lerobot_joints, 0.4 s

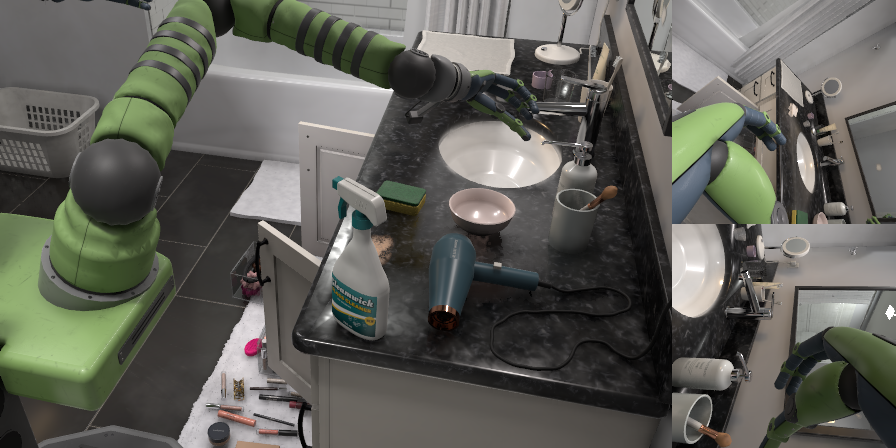R joints -13 74 -106 113 -31 -49 28, 498 -793 1116, -2 -85 -52, 98 -12 16, 56, tips 14 5 146, 24 76 144, 6 76 143. L joints -6 23 -6 110 81 45 -26, 621 30 1233, -16 -98 -13, -93 11 36, 118, tips 15 27 141, 23 -110 144, 6 -110 144. Torso joints 536. Camera -665 -726 1678, 79 19 -58, 24 -97 1
{"right_j1.pos": -12.9, "right_j2.pos": 74.2, "right_j3.pos": -105.5, "right_j4.pos": 112.5, "right_j5.pos": -30.5, "right_j6.pos": -49.3, "right_j7.pos": 28.0, "right_grip.pos": 48, "right_thumb_x.pos": 14.5, "right_thumb_y.pos": 5.0, "right_thumb_z.pos": 146.0, "right_index_x.pos": 23.6, "right_index_y.pos": 76.1, "right_index_z.pos": 143.7, "right_middle_x.pos": 5.7, "right_middle_y.pos": 76.1, "right_middle_z.pos": 143.3, "left_j1.pos": -6.4, "left_j2.pos": 23.3, "left_j3.pos": -5.8, "left_j4.pos": 110.0, "left_j5.pos": 81.2, "left_j6.pos": 45.0, "left_j7.pos": -26.2, "left_grip.pos": 100, "left_thumb_x.pos": 15.1, "left_thumb_y.pos": 27.5, "left_thumb_z.pos": 140.9, "left_index_x.pos": 23.2, "left_index_y.pos": -110.2, "left_index_z.pos": 143.8, "left_middle_x.pos": 6.1, "left_middle_y.pos": -110.3, "left_middle_z.pos": 143.7, "t1.pos": 535.9}

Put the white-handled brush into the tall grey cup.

{"done": true}
